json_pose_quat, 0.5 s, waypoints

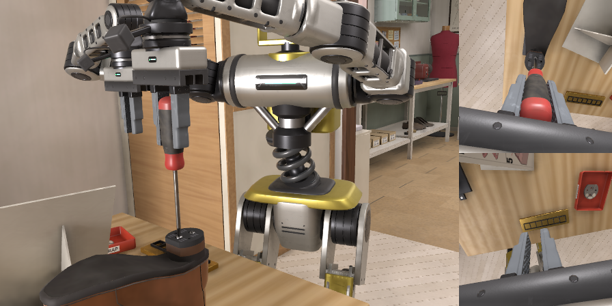R 329 -240 333, 0 0 -100, -32 -95 0, 16. L 544 -11 360, 1 0 -100, -38 -92 0, 29. Base. Camera 1068 325 470, -88 -42 -21, -42 91 -4
{"right": {"position": [0.329, -0.240, 0.333], "rotation": [0.001, -0.987, 0.160, -0.001], "gripper": 0.016}, "left": {"position": [0.544, -0.011, 0.360], "rotation": [0.001, 0.981, -0.195, 0.007], "gripper": 0.029}, "base": [0.000, 0.000, 0.000]}

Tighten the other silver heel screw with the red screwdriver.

{"right": {"position": [0.330, -0.240, 0.333], "rotation": [0.000, -0.987, 0.160, -0.001]}, "left": {"position": [0.544, -0.011, 0.365], "rotation": [0.001, 1.000, 0.012, 0.006], "gripper": 0.000}}
